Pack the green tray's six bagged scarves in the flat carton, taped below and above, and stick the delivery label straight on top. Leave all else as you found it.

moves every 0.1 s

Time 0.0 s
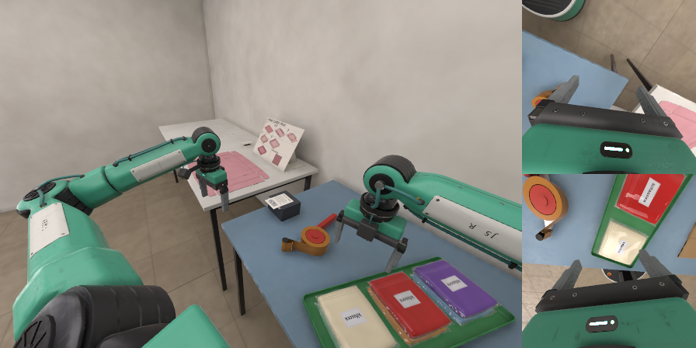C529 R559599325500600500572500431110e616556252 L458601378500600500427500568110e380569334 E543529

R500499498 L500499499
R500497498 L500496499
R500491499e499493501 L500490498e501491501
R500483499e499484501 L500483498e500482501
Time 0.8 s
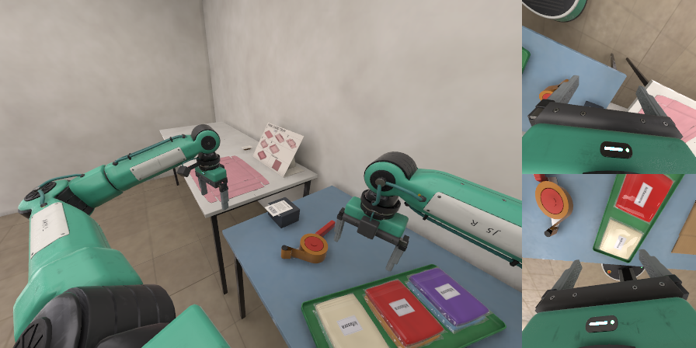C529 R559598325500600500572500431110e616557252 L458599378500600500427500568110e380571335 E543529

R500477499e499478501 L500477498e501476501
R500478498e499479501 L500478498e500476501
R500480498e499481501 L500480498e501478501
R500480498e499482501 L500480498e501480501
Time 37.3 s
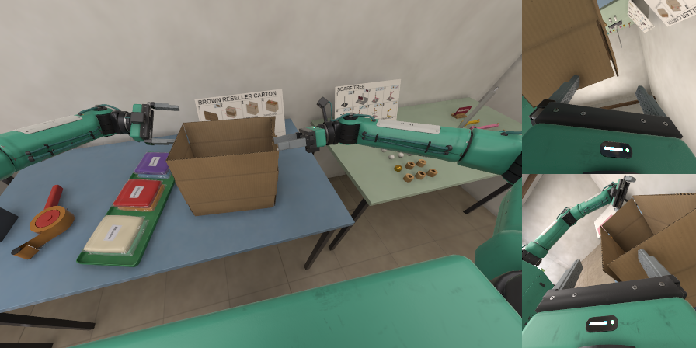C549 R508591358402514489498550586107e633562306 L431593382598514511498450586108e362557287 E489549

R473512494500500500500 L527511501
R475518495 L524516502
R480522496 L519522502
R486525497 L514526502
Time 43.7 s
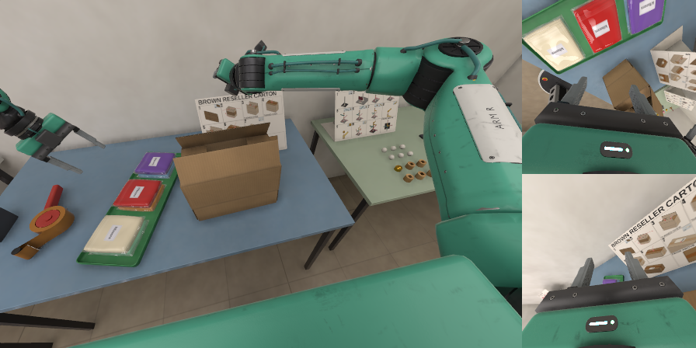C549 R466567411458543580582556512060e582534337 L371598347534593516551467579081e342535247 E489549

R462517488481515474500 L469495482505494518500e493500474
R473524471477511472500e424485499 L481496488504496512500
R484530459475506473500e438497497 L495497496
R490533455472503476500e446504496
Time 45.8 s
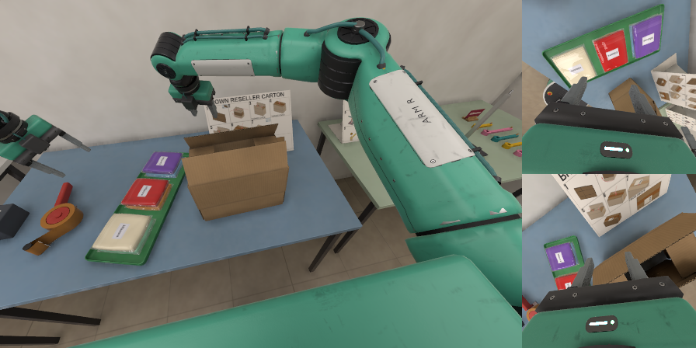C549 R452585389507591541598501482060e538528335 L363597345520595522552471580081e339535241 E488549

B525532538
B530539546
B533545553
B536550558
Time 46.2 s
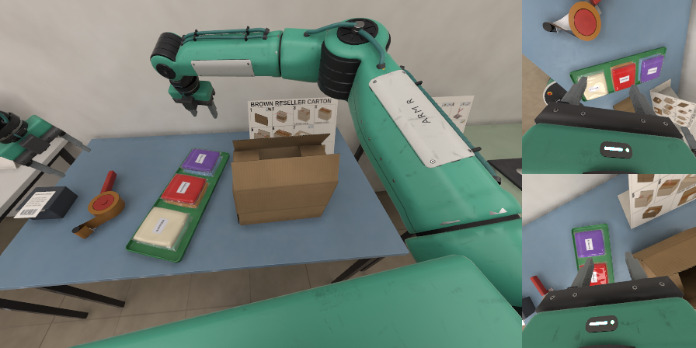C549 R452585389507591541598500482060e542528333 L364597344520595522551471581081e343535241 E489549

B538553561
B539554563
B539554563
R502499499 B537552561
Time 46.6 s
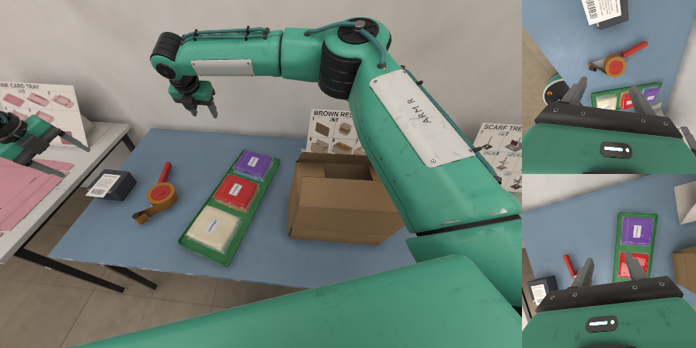C549 R453585389507591541598500482060e543528333 L364598344521595522551470581081e344535241 E489549

B535549557
B532544551
B528537544
B523530536
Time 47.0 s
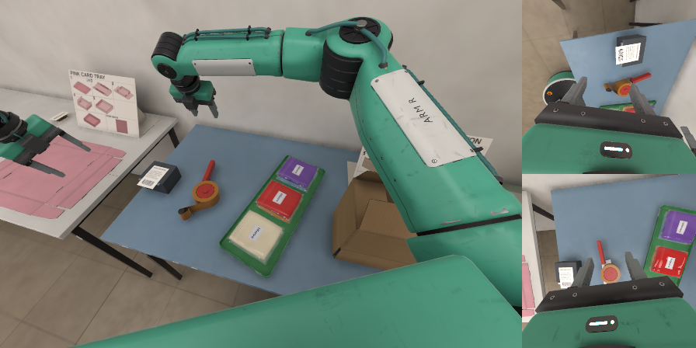C549 R454585389508591541598500482060e542528334 L365598344521595522551470580081e343535240 E489549

B517521526
B510513515
hold
hold
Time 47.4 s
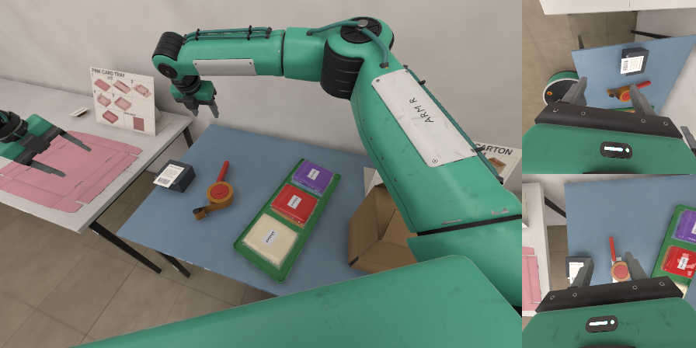C549 R454585389507591541598500482060e539528336 L365597344521595522551470580081e341535239 E489549

hold
hold
hold
hold
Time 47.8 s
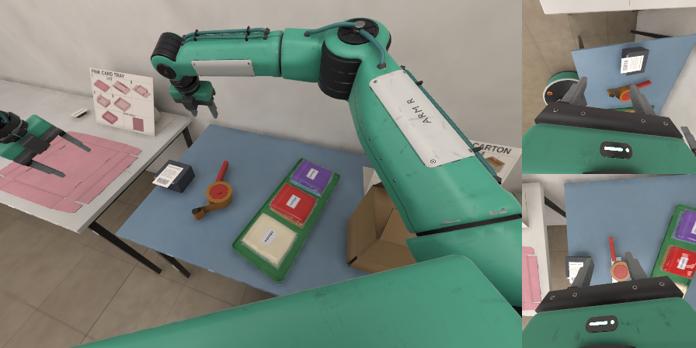C549 R453585389507591541598500482060e537528336 L364598344520595522551470580081e340535240 E489549

hold
hold
hold
hold
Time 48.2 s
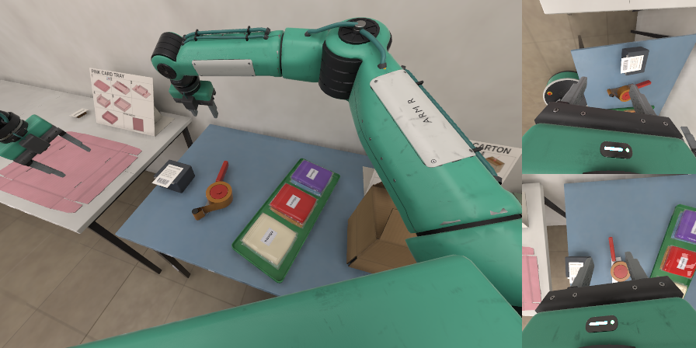C549 R453585389507591541598500482060e537528336 L364597344520595522551470580081e340535240 E489549

R500521499
R500544500
R500554500e493529505
R500552500e493526503
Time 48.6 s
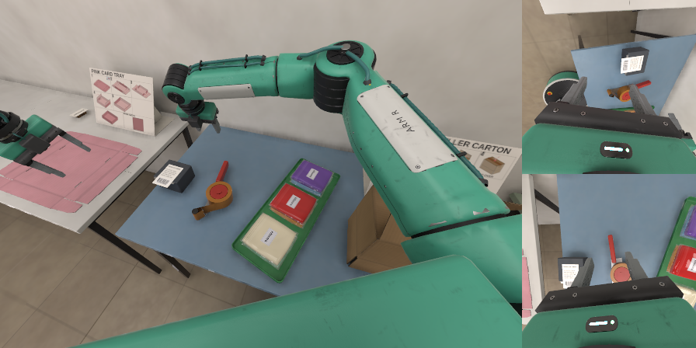C549 R452603389507591541598500482060e536536337 L364597344520595522551470580081e340535240 E489549

R500551499e493527502
R500552499
R500551500501499500500
R500551500
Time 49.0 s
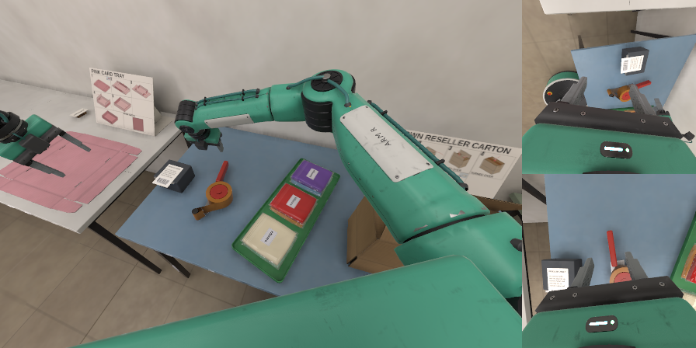C549 R452626390507591542599500483060e533548339 L364597344520595522551470580081e340535240 E489549

R501552499e488532498
R500548499e489529496
R500528499
R501508499
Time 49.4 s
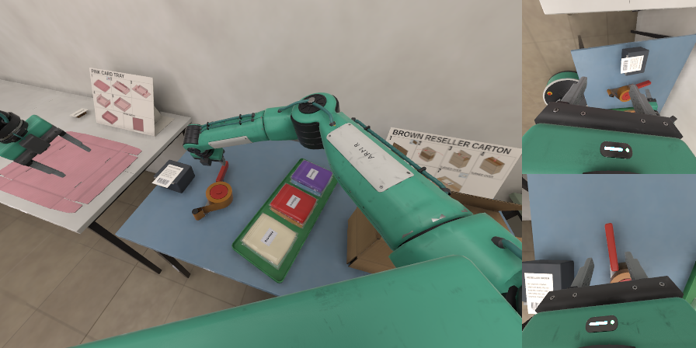C549 R451643390507590542599500483060e530559338 L364598344520595522551470580081e340535239 E489549

hold
R502499499
R502502499
R502515498
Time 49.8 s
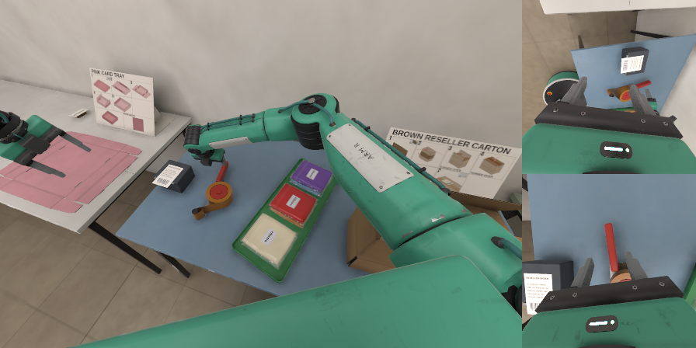C549 R452644390507590542599500483060e530560338 L364598344520595522551470580081e340535240 E489549

R503529497500501500500
R504535497500502500500
R504535497e492521494
R503529497
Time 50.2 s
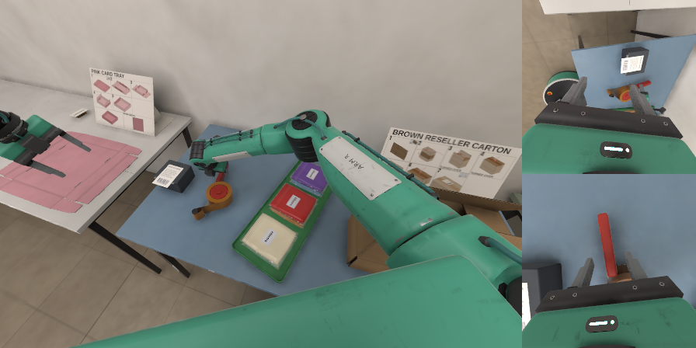C549 R453659389508590542598500481060e528569336 L364598344520595522551470580081e340535240 E489549

R502522498
R502518498500501500500
R501516499
R501515499
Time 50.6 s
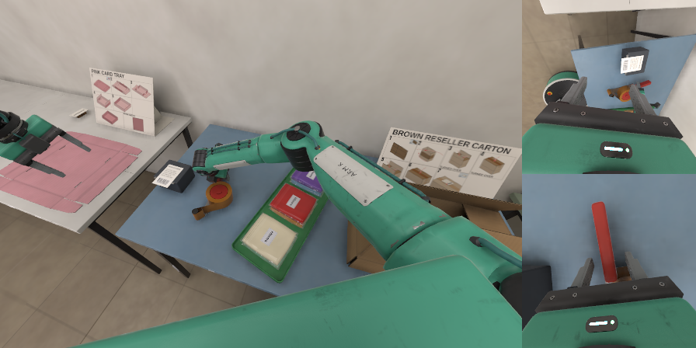C549 R453667389509590542598500481060e526575334 L364597344520595522551470580081e340535240 E489549

R501514499
R501509499
hold
hold
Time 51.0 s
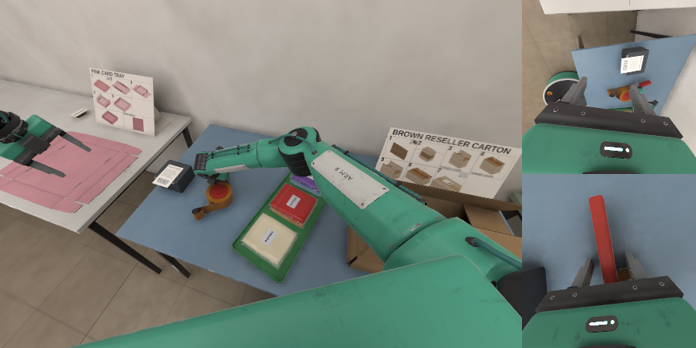C549 R453671389509590542598500481060e525578333 L364597344520595522551470580081e340535240 E489549

R502498499500500501460
R502499499500500501460
R501499499500500500460
R500499499500500500467
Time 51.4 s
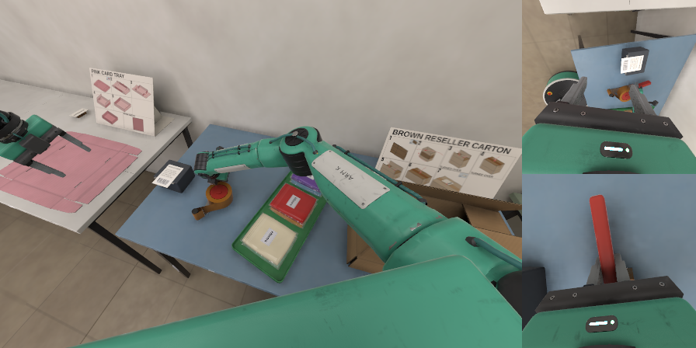C549 R453671389508591542598500481022e525578333 L364597344520595522551470580081e340535240 E489549

hold
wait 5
R502497499
R502493499
R501485499
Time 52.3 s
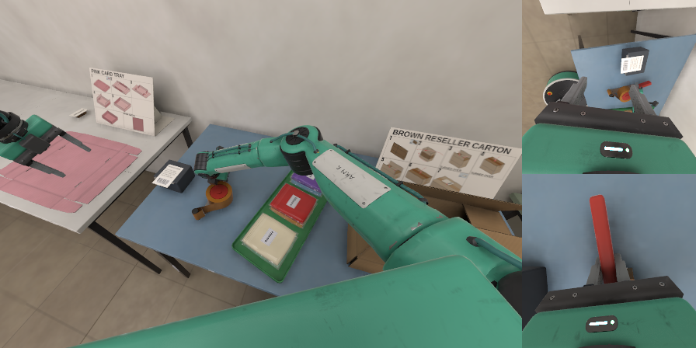C549 R453670389508590542598500481022e526577334 L364598344520595522551470580081e340535239 E489549

R501471499e502482505
R501458498e506473507
R501452498e507472507
R501454499e506474505
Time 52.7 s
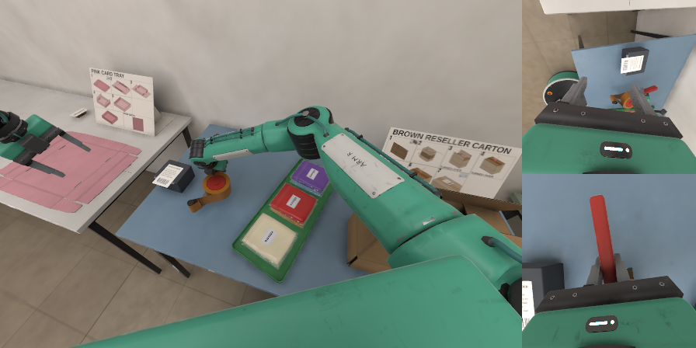C549 R453653389508590543598501481022e529567337 L364597344520595522551470580081e340535239 E489549

R501470499
hold
hold
R501498499
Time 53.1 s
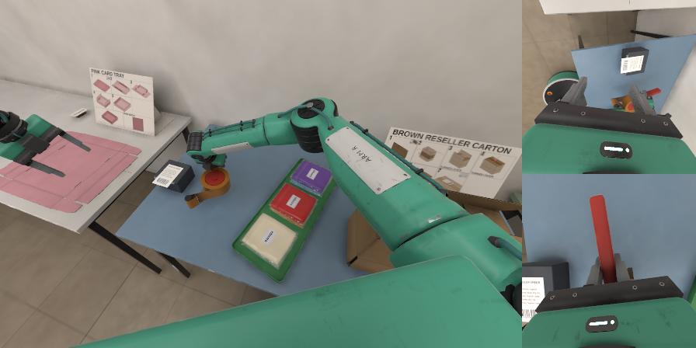C549 R453648389508590542598500481022e530562338 L364597344520595522551470580081e340535239 E489549

hold
hold
R501496498
R501496498498500500500
hold
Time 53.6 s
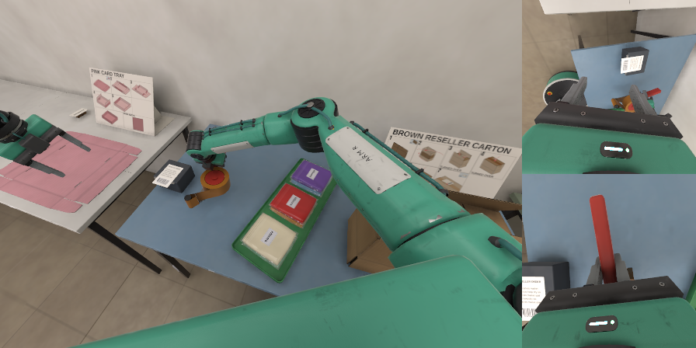C549 R453648389508591542598500481022e530562338 L364597344520595522551470580081e340535239 E489549

R502498498
hold
hold
R519481506503494500500 L516497500502508502529
R537464513507488501500 L530495501504515504500
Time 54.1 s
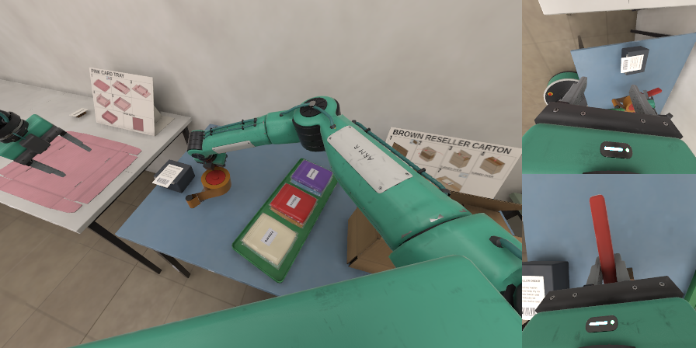C549 R456646390507590544599500484022e535560339 L367597344521595522555470578087e341534240 E489549

R546456517508486502500e558463510 L539493502505518505500
R546458515508488502500e553467505 L539492502506518505500
R543457515509489502500e551471501 L535494502506519504500
R541457515509490502500e552474497 L533495501506518503500
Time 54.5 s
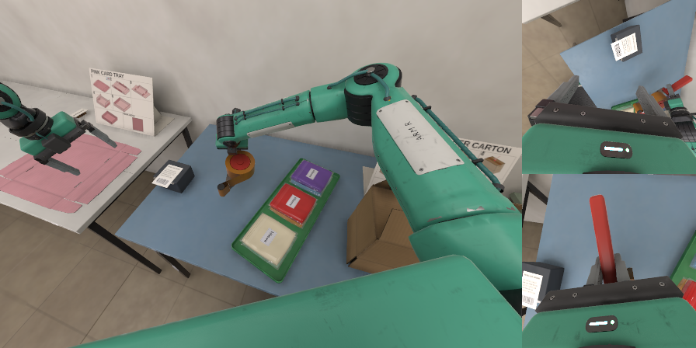C549 R474627397494582557600504504022e559545341 L382595346520595524576469557110e341533244 E489549

R542458515509491502500e553477493 L534494502506518503500
R544458515509492502500e551480490 L536493502506518503500
R545458515509493502500e550482487 L537494502506518503500
R544457515510494502500e547485485 L537494502506518503500
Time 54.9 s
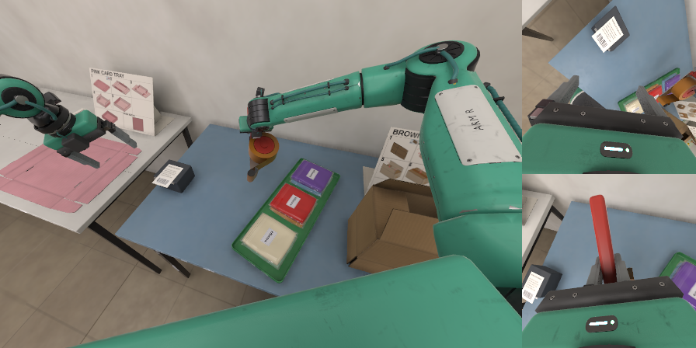C549 R492610404484573567598506517022e583535337 L397593347523594527590469531110e343531249 E489549

R543458515510495502500e545488483 L536494502506518503500
R543458515510496503500e545490480 L535494502506518503500
R543458515511497503500e542493479 L535494502507517503500
R544457515512497502500e539495478 L536494502507517503500
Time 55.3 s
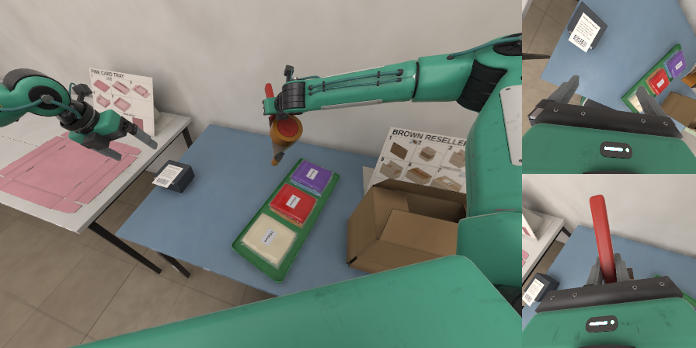C549 R511592411476560577597506525022e603531327 L412591348526592529596472503110e346528255 E489549

R544457515512498501500e536497478 L536494501506517502500
R544457515511499503500e535500477 L535494502506517502500
R542457514511500508500e534507477 L535494502507517503500
R541457514512501515500e534516477 L535495501507517503500
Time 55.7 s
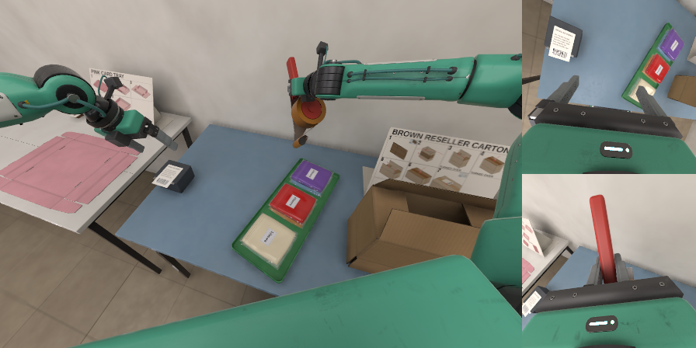C549 R530574417472543586596507528022e620532317 L427589349529591530594477476110e350526263 E489549

R534461512510502525500e531528480 L535494502507517502500
R528466509508503532500e525535484 L535494502507517502500
R523472507506503535500e518539488 L534495502507516503500
R519475506505503536500e513543491 L534494501507516503500e516496521
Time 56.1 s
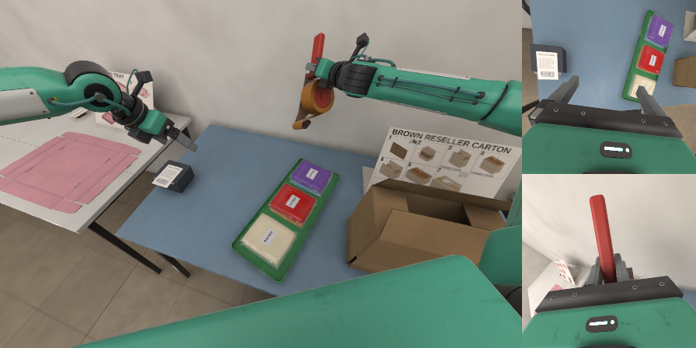C549 R543559422462516591585545527022e631545308 L442586351533589531586485451110e355524271 E489549

R518477505504503536500e507544494 L534494501508516503500e516494520
R518477504504503536500 L534494501508516503500
R518478504504503537500e498543499 L534495501507516504500
R518479504504503534500e495540500 L531495501507515504500
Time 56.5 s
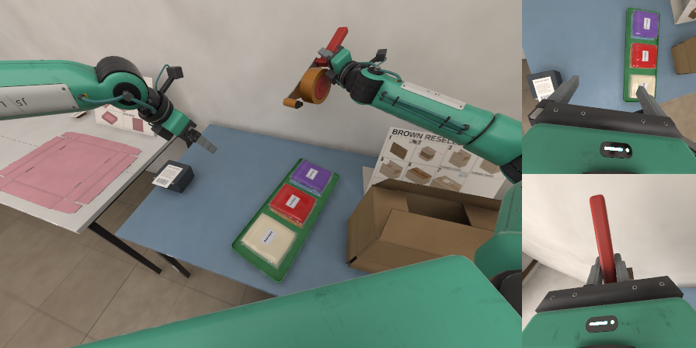C549 R551550425465490593551581528022e633564306 L457584352536587532572496430110e363522279 E489549

R512485502503502521500e495525501 L519496500505509502500
R504493499502501508500e496510502 L505498499502503500500
Re497502503
L498499498
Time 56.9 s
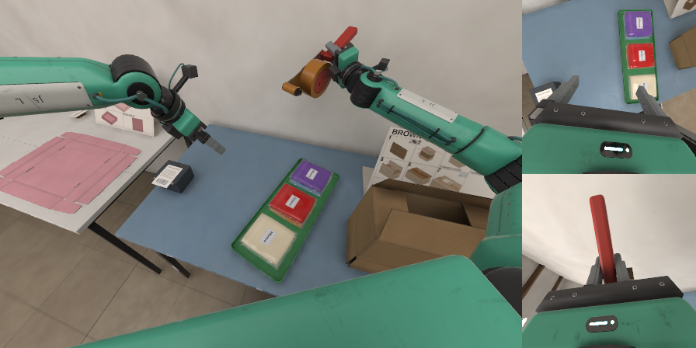C549 R554548426469480593536588531022e632571305 L462584352537587533565500424110e365521282 E489549

hold
hold
hold
L498499498
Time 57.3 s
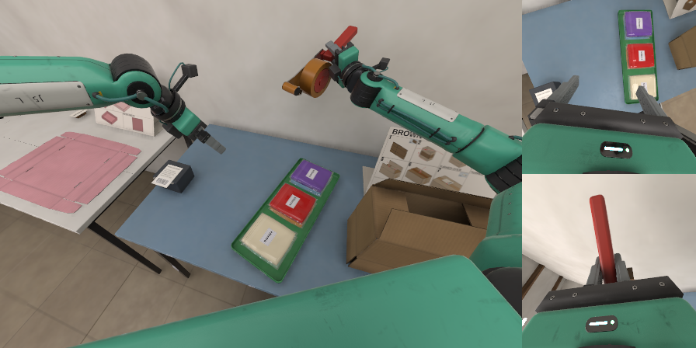C549 R554547426469480593536588530022e632570305 L463584352537587533565500424110e365521282 E489549

hold
L498499498
hold
L499499498
hold
B500500498
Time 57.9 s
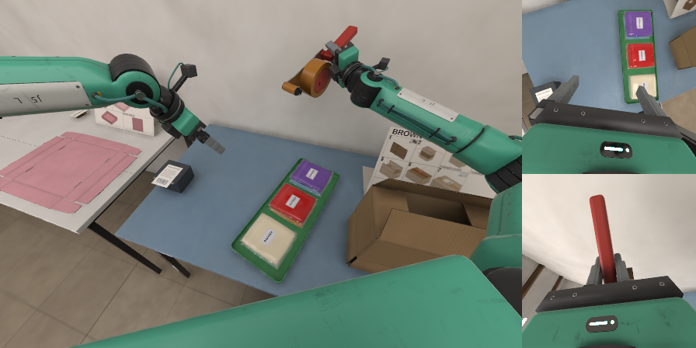C549 R554547426469480593536588531022e633570305 L462584352537587533566500424110e365521282 E489549

B500500492
B499501482
B499501472
R500497498 B498501463
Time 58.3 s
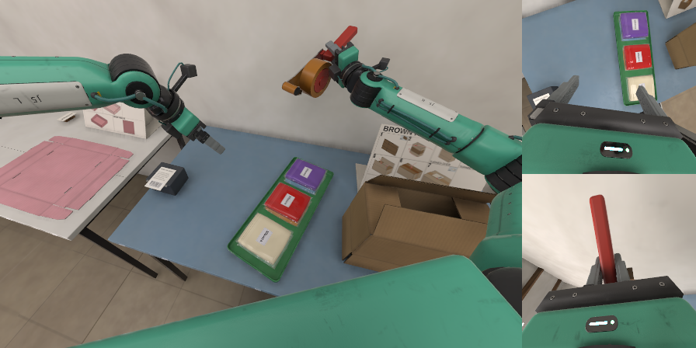C549 R554547426469480593536588530022e633570305 L462584352538587533566500424110e365521282 E489549

B498501455
B498502447
B497502440
B497502433
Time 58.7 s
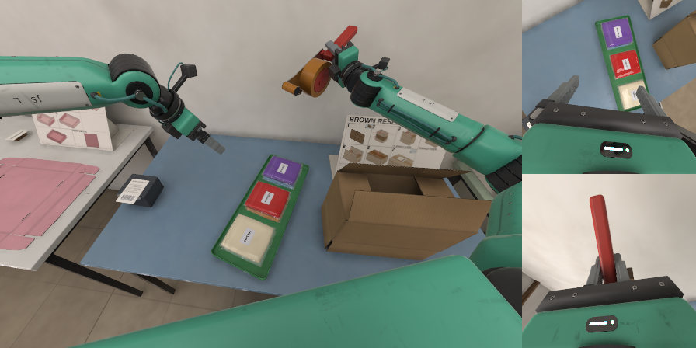C549 R554547426469480593536588530022e633570305 L462584352538587533566500424110e365521281 E489549

B497502428
B497502424
B496502421
R499498498500500501500 B496503419
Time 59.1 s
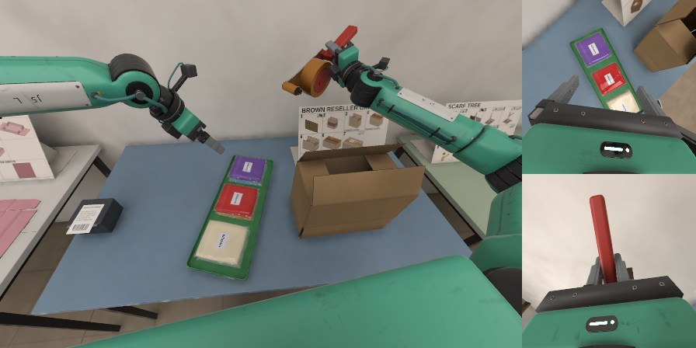C549 R554547426469480593536588531022e633570305 L462584352537587533566500424110e365521281 E489549

B496503418
B497503419
R499497498 B497502421
B497502423
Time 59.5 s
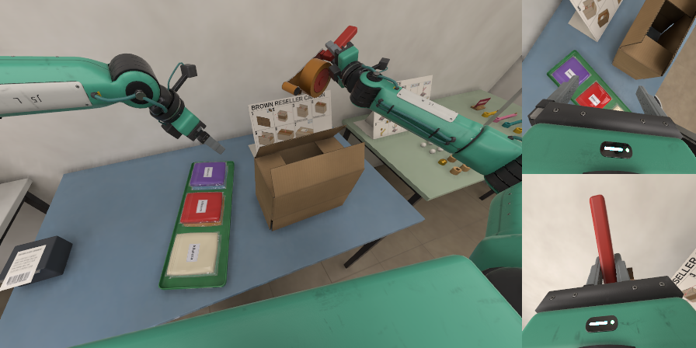C549 R554547426469480593536588531022e633571305 L462584352537587533566500424110e365521282 E489549

B497502428
B497503433
B497502438
B497502445
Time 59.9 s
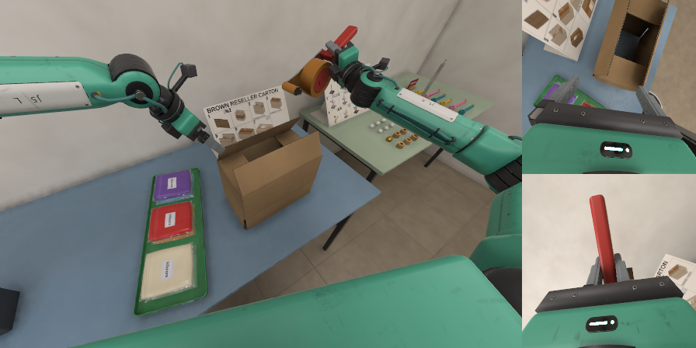C549 R554547426469480593536588531022e632571305 L462584352537587533566500424110e365521282 E489549

B498501453
B498501462
B499501471
B499501480
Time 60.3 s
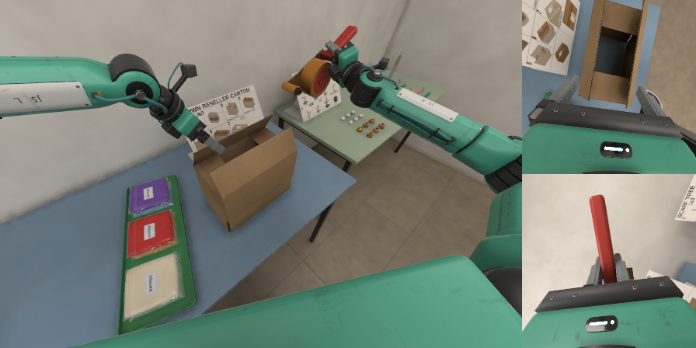C549 R554547426469480593536588531022e632571305 L462584352537587533566500424110e365521282 E489549

B500500490
hold
hold
hold
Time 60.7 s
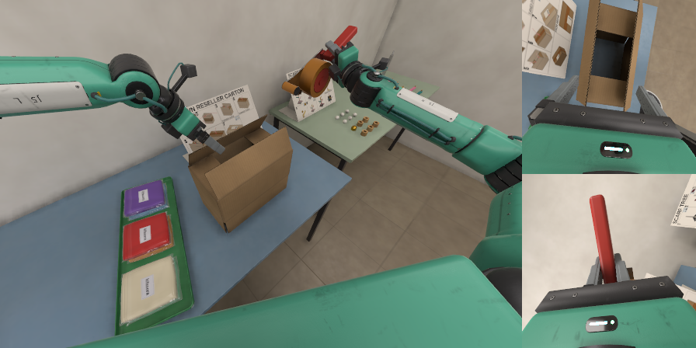C549 R554547426469480593536588531022e632571305 L462584352537587533566500424110e365521282 E489549

hold
R499495501500499498500
R500483514503497487500e494489509
R501476527505493476500e492475513
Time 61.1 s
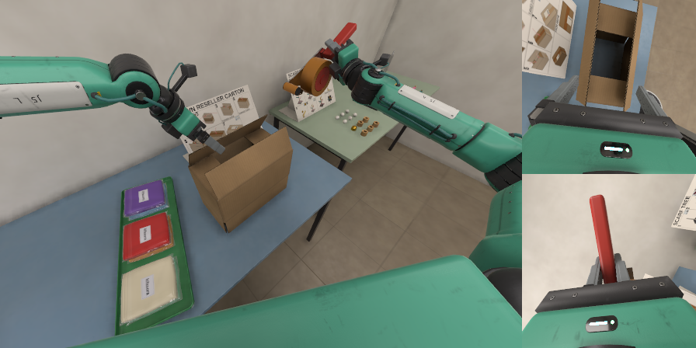C549 R554545429466481592543584533022e632569307 L462584352537587533566500424110e365521282 E489549

R501503523501491475500e495471510
R500539512495490480500
R499558505492489488500
R499560504491488496500
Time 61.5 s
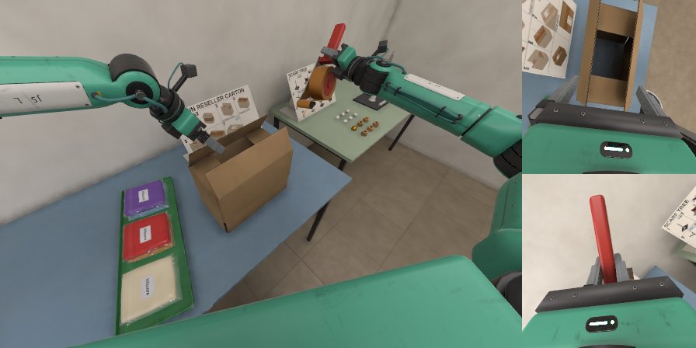C549 R555557436449497586560570539022e631561309 L462584352537587533566500424110e365521282 E489549

R497557504492488505500
R497550504495490511500
R498543504499495513500
R500536503502502515500
